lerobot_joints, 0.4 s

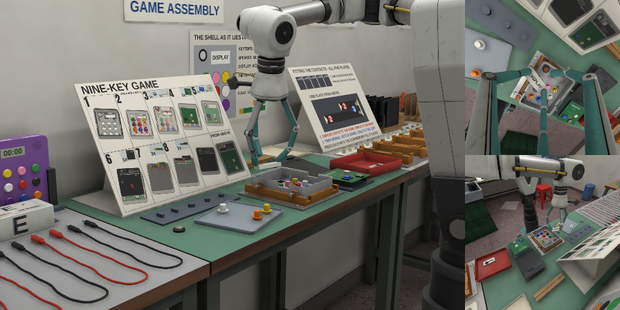R joints 111 31 -105 109 -90 83 -17, 490 -59 874, 15 -11 -98, 7 -99 12, 49, tips 0 -33 199, 22 13 198, -27 20 199. Torso joints 266. Camera -253 887 1151, 65 -73 -22, -75 -67 1
{"j1.pos": 111.2, "j2.pos": 30.5, "j3.pos": -104.9, "j4.pos": 109.0, "j5.pos": -90.0, "j6.pos": 83.4, "j7.pos": -17.0, "grip.pos": 28, "thumb_x.pos": 0.0, "thumb_y.pos": -33.5, "thumb_z.pos": 199.0, "index_x.pos": 22.3, "index_y.pos": 12.7, "index_z.pos": 197.7, "middle_x.pos": -26.9, "middle_y.pos": 19.7, "middle_z.pos": 199.3, "t1.pos": 266.0}

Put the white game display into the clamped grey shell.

{"j1.pos": 111.7, "j2.pos": 40.2, "j3.pos": -107.8, "j4.pos": 112.4, "j5.pos": -95.5, "j6.pos": 79.6, "j7.pos": -48.6, "grip.pos": 20, "thumb_x.pos": 0.0, "thumb_y.pos": -28.0, "thumb_z.pos": 198.1, "index_x.pos": 22.0, "index_y.pos": 12.5, "index_z.pos": 197.6, "middle_x.pos": -21.8, "middle_y.pos": 11.8, "middle_z.pos": 197.6, "t1.pos": 265.8}
